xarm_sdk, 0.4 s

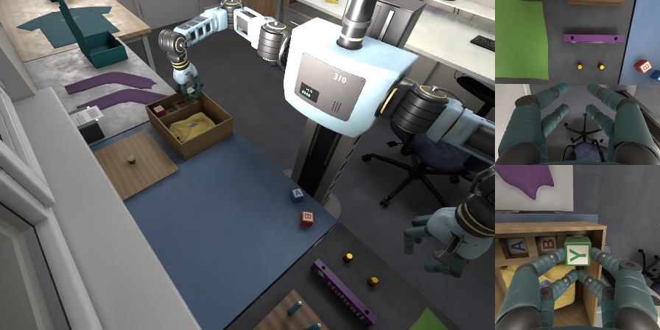R 252 -465 97, -20 2 -98, -97 10 20, 28, tips 19 -22 131, 19 23 131, -19 5 130, -19 -5 130. L 348 405 222, 1 0 -100, -11 -99 0, 26, tips 19 21 131, 19 -21 131, -19 -21 131, -19 21 131. Base. Camera 741 259 716, -48 -41 -78, -69 73 4
right.set_servo_cartesian([251.6, -464.6, 97.2, 168.3, -0.1, -95.7])
right.set_gripper_position(213)
right.move_thumb(18.6, -21.6, 130.7)
right.move_index(18.6, 22.6, 130.9)
right.move_middle(-18.6, 5.1, 129.9)
right.move_ring(-18.6, -5.3, 130.1)
left.set_servo_cartesian([348.1, 405.5, 222.4, 179.9, -0.4, -6.4])
left.set_gripper_position(196)
left.move_thumb(18.6, 21.0, 131.0)
left.move_index(18.6, -21.0, 131.4)
left.move_middle(-18.6, -20.9, 131.3)
left.move_ring(-18.6, 20.9, 131.1)
base.move(0.0, 0.0, 0.0)

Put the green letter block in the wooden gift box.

right.set_servo_cartesian([249.9, -464.0, 92.2, 168.3, -0.1, -95.7])
right.set_gripper_position(99)
right.move_thumb(18.6, -6.3, 125.4)
right.move_index(18.6, -1.2, 121.3)
right.move_middle(-18.6, -14.4, 118.3)
right.move_ring(-18.6, 14.2, 118.5)
left.set_servo_cartesian([347.9, 405.6, 222.4, 179.8, -0.4, -6.4])
left.move_thumb(18.6, 20.4, 131.3)
left.move_index(18.6, -21.1, 131.7)
left.move_middle(-18.6, -21.2, 131.5)
left.move_ring(-18.6, 21.5, 131.3)
base.move(0.2, 0.0, 0.0)
